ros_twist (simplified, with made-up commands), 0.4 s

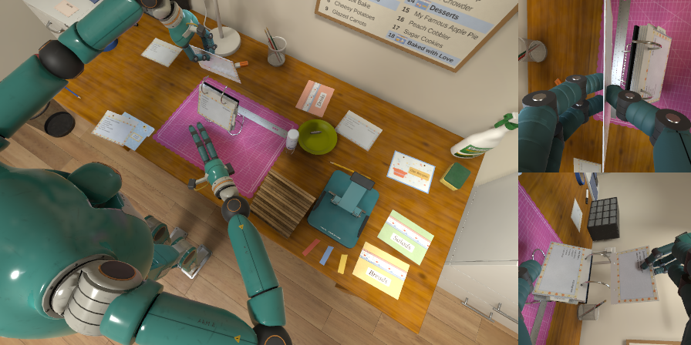R 397 -123 283, 46 88 -15, 17 8 98, 120, tips 0 -69 145, 12 68 146, -12 68 147. L 636 21 344, 31 -25 -92, -95 -7 -31, 0, tips 0 8 145, 12 -6 146, -12 -4 146. Base. Camera 218 -458 948, 28 20 -94, 55 -83 -1

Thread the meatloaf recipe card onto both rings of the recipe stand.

right_twist: {linear: {x: 0.000, y: 0.000, z: 0.000}, angular: {x: 0.00, y: 0.00, z: 0.00}}
right_gripper: {position: 0.120}
right_thumb: {thumb_x: 0.000, thumb_y: 0.000, thumb_z: 0.000}
right_index: {index_x: 0.000, index_y: 0.000, index_z: 0.000}
right_middle: {middle_x: 0.000, middle_y: 0.000, middle_z: 0.000}
left_twist: {linear: {x: 0.001, y: -0.025, z: -0.023}, angular: {x: 0.01, y: 0.06, z: -0.01}}
left_gripper: {position: 0.000}
left_thumb: {thumb_x: 0.000, thumb_y: 0.000, thumb_z: 0.000}
left_index: {index_x: 0.000, index_y: 0.000, index_z: 0.000}
left_middle: {middle_x: 0.000, middle_y: 0.000, middle_z: 0.000}
cmd_vel: {linear: {x: 0.000, y: 0.000}, angular: {z: 0.000}}
